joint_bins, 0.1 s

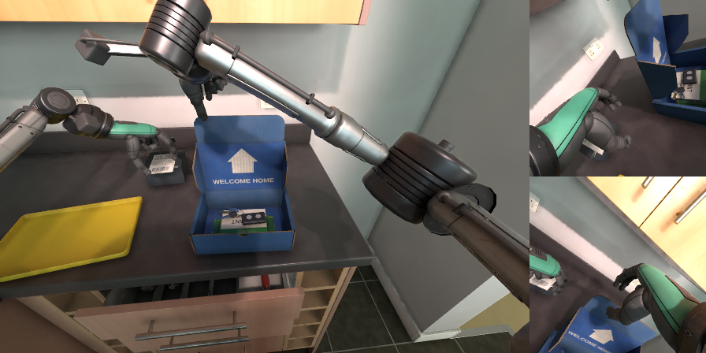R joints 88 7 -61 93 22 -97 61, 567 69 320, 43 0 -90, 90 1 43, 40, tips 15 20 125, 23 75 126, 6 75 125, -10 40 66, -22 39 59. L joints 67 44 -43 75 90 -71 -26, 611 212 158, 3 -20 -98, -68 72 -17, 59, tips 15 -9 124, 24 -83 125, 6 -84 125, -10 -40 66, -22 -39 59. Torso joints 302. Base. Head -6 33. Camera 119 -9 462, 80 -9 -60, -10 -99 1

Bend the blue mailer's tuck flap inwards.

128 128 128 128 128 128 128 107 128 128 128 128 128 128 128 128 128 128 128 128 128 128 128 124 122 131 120 136 128 109 157 128 128 128 128 128 128 128 128 128 128 128 128 128 128 128 128 128 128 128 128 128
